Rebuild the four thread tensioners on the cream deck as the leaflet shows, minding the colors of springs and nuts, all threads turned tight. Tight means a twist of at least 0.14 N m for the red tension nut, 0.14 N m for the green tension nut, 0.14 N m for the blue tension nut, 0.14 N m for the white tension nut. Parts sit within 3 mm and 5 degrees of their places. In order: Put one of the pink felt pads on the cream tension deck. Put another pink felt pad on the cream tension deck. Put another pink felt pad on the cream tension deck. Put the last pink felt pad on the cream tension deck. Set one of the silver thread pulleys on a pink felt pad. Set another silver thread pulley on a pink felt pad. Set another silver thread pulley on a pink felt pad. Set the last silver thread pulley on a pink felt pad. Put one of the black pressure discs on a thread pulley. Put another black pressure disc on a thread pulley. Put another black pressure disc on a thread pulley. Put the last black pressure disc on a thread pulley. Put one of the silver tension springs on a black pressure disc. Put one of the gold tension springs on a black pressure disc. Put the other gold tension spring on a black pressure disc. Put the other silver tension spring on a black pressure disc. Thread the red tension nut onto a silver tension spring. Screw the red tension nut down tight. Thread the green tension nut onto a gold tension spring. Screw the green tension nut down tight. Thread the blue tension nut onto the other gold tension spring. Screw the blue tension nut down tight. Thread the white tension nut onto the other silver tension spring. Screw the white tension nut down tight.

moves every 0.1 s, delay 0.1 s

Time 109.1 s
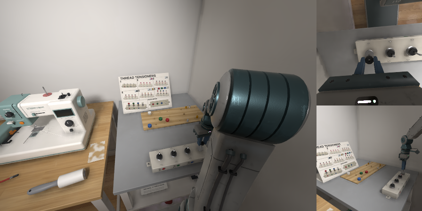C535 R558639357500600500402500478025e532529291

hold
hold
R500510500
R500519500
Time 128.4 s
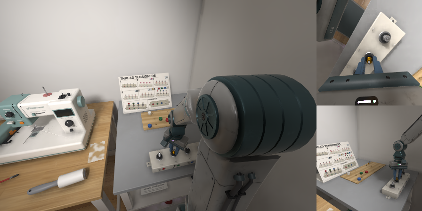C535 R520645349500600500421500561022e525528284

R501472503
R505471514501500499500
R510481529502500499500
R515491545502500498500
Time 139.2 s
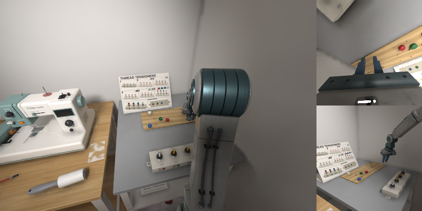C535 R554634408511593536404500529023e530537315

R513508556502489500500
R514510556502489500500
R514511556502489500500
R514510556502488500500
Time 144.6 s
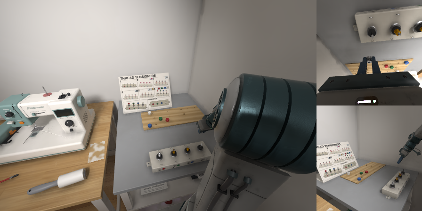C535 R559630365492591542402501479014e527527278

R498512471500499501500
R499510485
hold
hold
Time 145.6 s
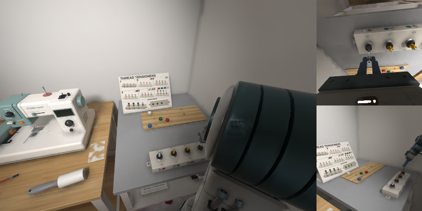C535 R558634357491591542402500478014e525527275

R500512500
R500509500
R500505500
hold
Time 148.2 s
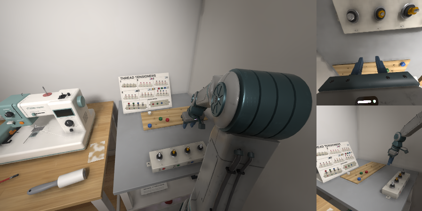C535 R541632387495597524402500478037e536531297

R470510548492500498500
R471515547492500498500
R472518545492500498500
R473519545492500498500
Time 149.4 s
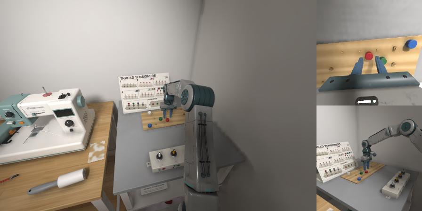C535 R517651426500600500402500478037e533560345

hold
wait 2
R500509500
R501517500
R501520500
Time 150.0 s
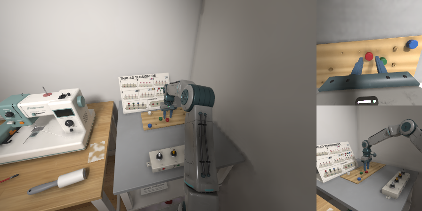C535 R518654426500600500402500478037e533561346

R500515500
R499508500
hold
hold
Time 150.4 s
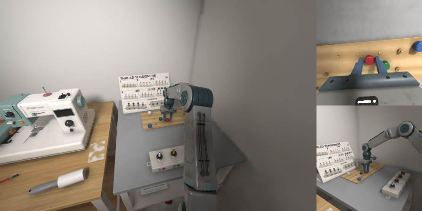C535 R518658426500600500402500478037e533563347

R500500499500500500464
hold
hold
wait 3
R500490500
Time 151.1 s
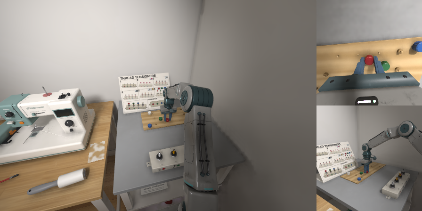C535 R518658426500600500402500478027e533562347

R500479499
R499470493
R497469484
R494471470
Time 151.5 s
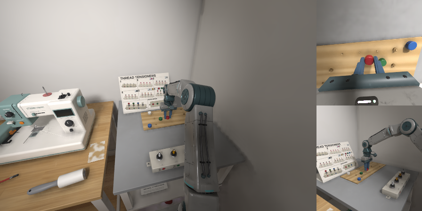C535 R517650424500600500402500478027e533559344

R492473458e500467464
R491475452e500466460
R491477450499500499500e498469458
R490479450
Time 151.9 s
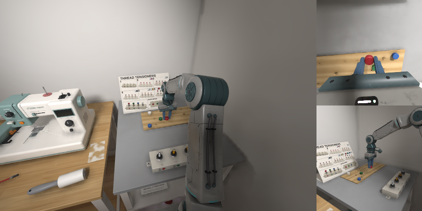C535 R513638405500600501402500478027e532543326

R490480450
R490483449
R490488447
R489493446
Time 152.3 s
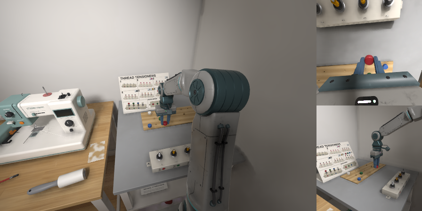C535 R509631384500600501402500478027e529533307

R490496446
R490498447
R489499447
R489501448
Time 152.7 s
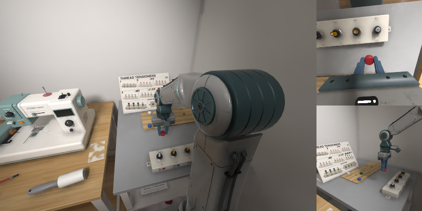C535 R504630362500600500402500478027e524528287

R491504452
R493510463
R496514476
R498511489
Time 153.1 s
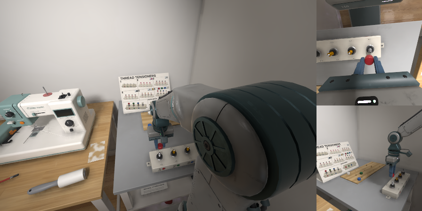C535 R501632347500600500402500478027e522527276

R499504496
hold
hold
hold
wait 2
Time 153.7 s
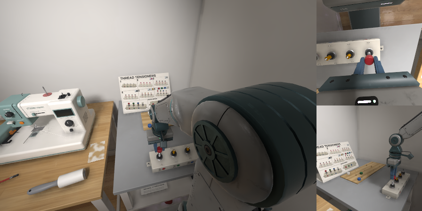C535 R501634345500600500402500478027e522527274

R500506500
R500511500
R500512500
R500508501
R500505500
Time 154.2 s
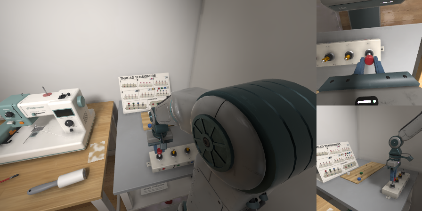C535 R501638345500600500402500478027e522527278

hold
R500500500
hold
hold
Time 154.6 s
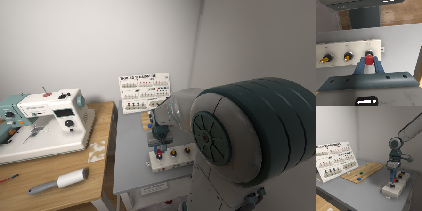C535 R501639345500600500402500478027e522527278

R500500500
R500501500500504500500
R500501500500522500500
R500501500500543500500
R500501500500554500500
R500501500500557500500
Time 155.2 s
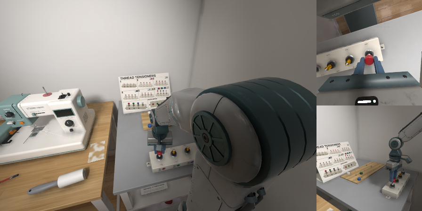C535 R501639345500600500402500517027e522527278

R500501500500557500500
R500501500500557500500
R500501501500556500500
R499501501500556500500
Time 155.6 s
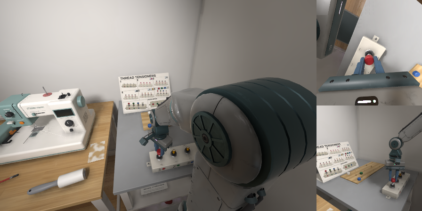C535 R501639345500600500444500583027e522527278

R499501501500557500500
R499501501500557500500
R499501501500557500500
R499501501500557500500
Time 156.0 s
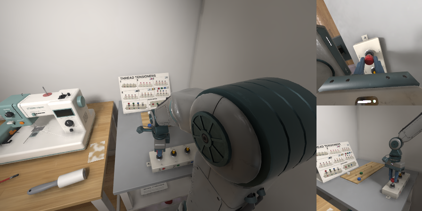C535 R501639345500600500520500598027e522527278

R499501501500557500500
R499501501500553501500
R499501501500534501500
R499501501500514500500
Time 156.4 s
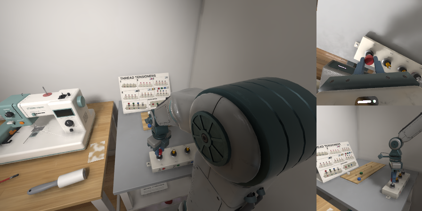C535 R501639345500600500582500557027e522527278

hold
hold
R500501501500499500510
R500501501500499501509
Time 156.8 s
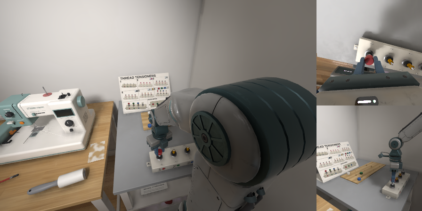C535 R501639345501600500585500553027e522527278

hold
R500500500500500500500
R500500500500497500500
R499500500500478500500
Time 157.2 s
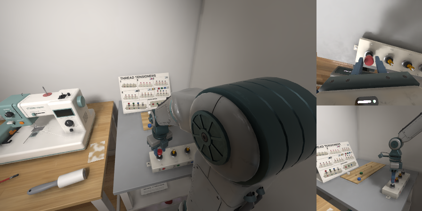C535 R501639345500600500585500553036e522527278

R500500500500458500500
R500500500500447500500
R500500500500446500500
R500500500500445500500
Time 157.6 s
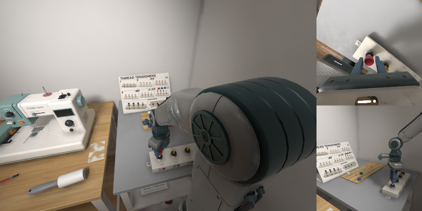C535 R501639345500600500542500591036e522527278

R500500500500445500500
R501500500500445500500
R500500500500445500500
R500500500500445500500
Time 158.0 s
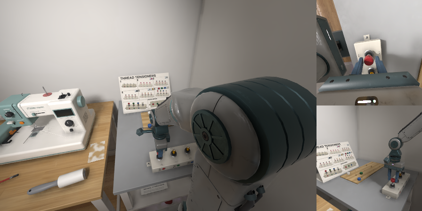C535 R501639345500600500475500597036e522527279

R500500500500445500500
R500500500500445500500
R500500500500445500500
R500500500500446500500
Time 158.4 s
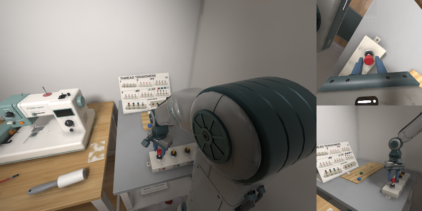C535 R501639345500600500414500551036e522527279

R501500500500446500500
R500500500500445500500
R500500500500445500500
R500500500500445500500
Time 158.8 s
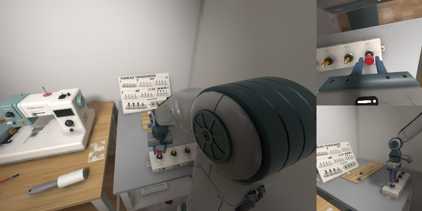C535 R501639345500600500406500467036e522527279

R500500500500445500500
R500499500500445500500
R500500500500445500500
R501500500501445500500
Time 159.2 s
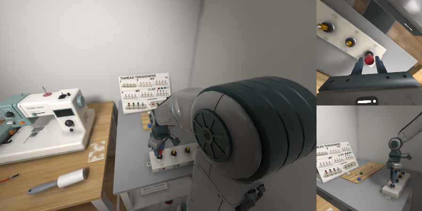C535 R501639345500600500456500410036e523527279

R500500500501445500500
R500499500500445500500
R500500500500445500500
R500500500500445500500
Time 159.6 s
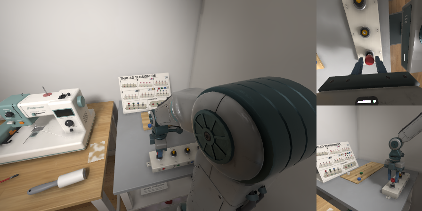C535 R501639345500600500523500403036e523527279

R500500499500445500500
R500500500500445500500
R501500500500446500500
R500500500501446500500
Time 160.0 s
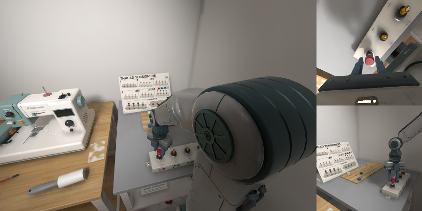C535 R501639345500600500585500447036e523527279

R500500500501449500500
R500500500500466500500
hold
hold
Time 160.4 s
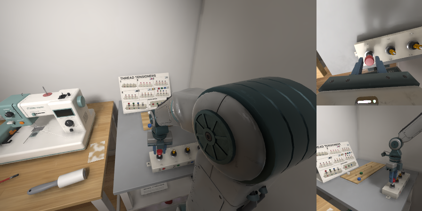C535 R501639345500600500599500510036e523527279

R500500500500500500464
hold
hold
hold
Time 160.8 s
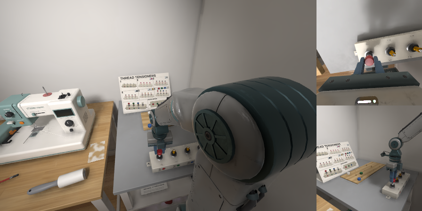C535 R501639345500600500599500512027e523527279

R500500500500504500500
R500500500500523500500
R500500500500544500500
R500500500500556500500
R500500500500558500500
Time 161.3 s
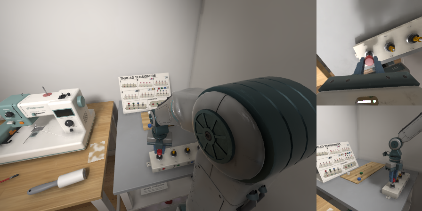C535 R501639345500600500596500472027e523527279

R499500500500558500500
R499500500500558500500
R499500500500558500500
R499500500500558500500
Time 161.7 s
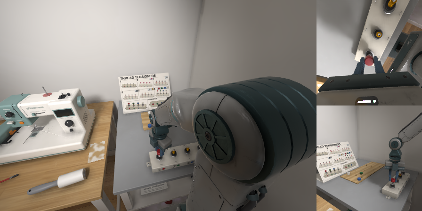C535 R501639345500600500544500410027e523527279

R499500501500558500500
R499500501500558500500
R499500501500558500500
R499500501500558500500
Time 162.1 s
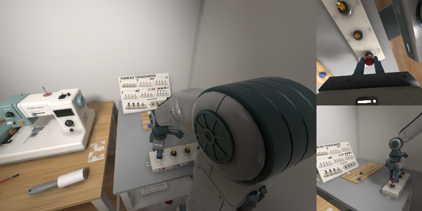C535 R501639345500600500474500403027e523527279

R499500501500559500500
R499500501500559500500
R499500501500558501500
R499500501500558501500
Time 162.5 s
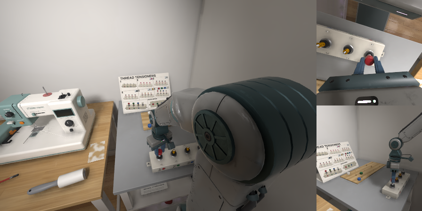C535 R501639345501600500407501463027e523527279

R499500502500558500500
R500499502500558500500
R500499502500558500500
R500499502501558500500
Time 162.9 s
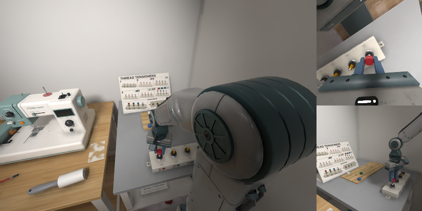C535 R501639345500600499406501533027e523527279

R500499501501558500500
R500499501501558500500
R500499501500559500500
R500499501500559500500
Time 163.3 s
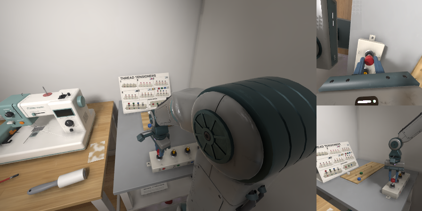C535 R501639345500600500470500595027e523527279

R500499501501558500500
R500499501501558500500
R500499501500558500500
R500499501500554500500
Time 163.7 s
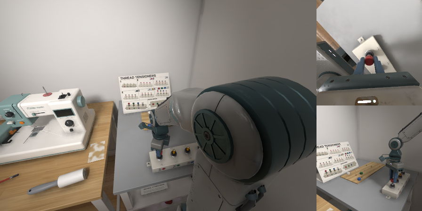C535 R501639345500600500550500587027e523527279

R500499500500535500500
R500499500500515500500
hold
hold
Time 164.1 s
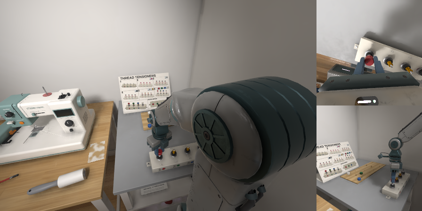C535 R501639345500600500581500559027e523527279

hold
hold
Re496500497
R500498500
hold
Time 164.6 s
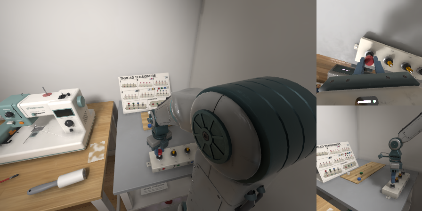C535 R501639345500600500581500559027e522527279

hold
hold
R500498500500500500510
R500498500500500500509
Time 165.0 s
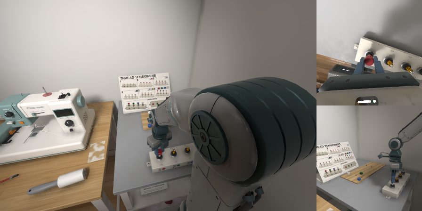C535 R501639345500600500581500559028e522527278

hold
hold
R500500500500496500500
R500500500500477500500
R500500500500456500500
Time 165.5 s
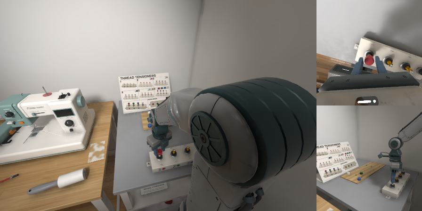C535 R501639345500600500580500560036e522527278

R500500500500445500500
R500500500500442500500
R500500500500442500500
R500500500500442500500
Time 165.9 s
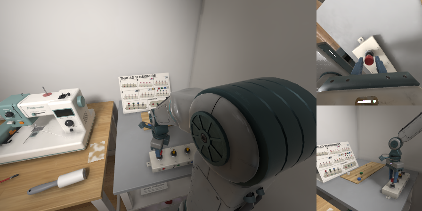C535 R501639345500600500512500599036e522527278

R500500500500442500500
R501500500500442500500
R500500500500442500500
R500500500500442500500
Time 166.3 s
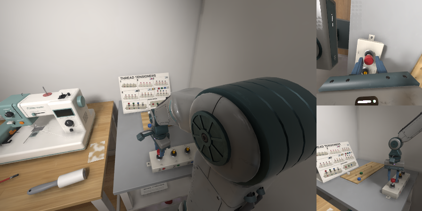C535 R501639345500600500436500576036e522527278

R500500500500442500500
R500500500500442500500
R500500500500442500500
R500500499500442500500
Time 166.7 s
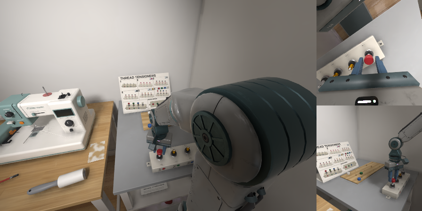C535 R501639345500600500400500505036e522527278

R500500499500442500500
R501500500500442500500
R500500500500442500500
R500500500500442500500
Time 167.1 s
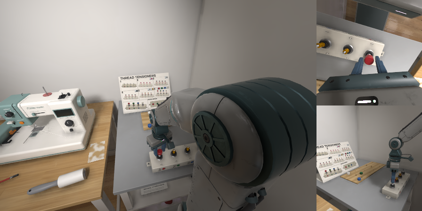C535 R501639345500600500429500430036e522527278

R500500500500443500500
R500500500500443500500
R500500500500442500500
R500499500501442500500
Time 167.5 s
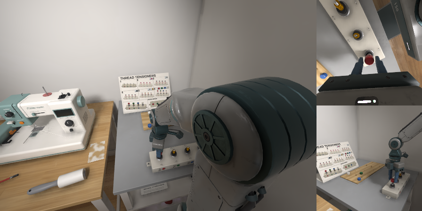C535 R501639345500600500502500400036e522527278

R500499500501442500500
R500500500500442500500
R501500500500442500500
R500500501500442500500
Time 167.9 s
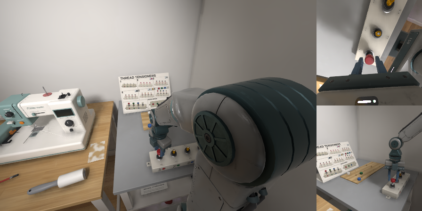C535 R501639345500600500575500433036e523527278

R500500500501442500500
R500500500500446500500
R500500500500465500500
R500500500500486500500
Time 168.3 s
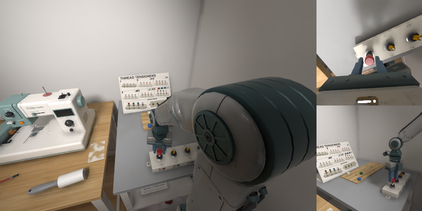C535 R501639345500600500600500497036e523527278

hold
R501500500500500500464
hold
hold
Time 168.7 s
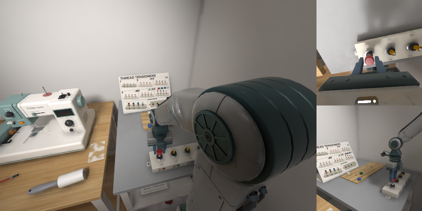C535 R501639345500600500599500510027e523527278

hold
R500500500500504500500
R500500500500523500500
R500500500500544500500
R500500500500555500500
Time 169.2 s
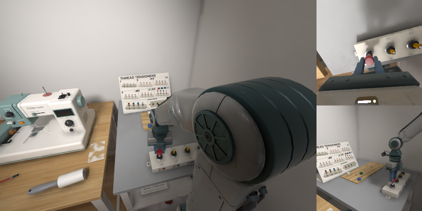C535 R501639345500600500599500489027e523527278

R499500500500558500500
R499500500500558500500
R499500500500558500500
R499500500500558500500
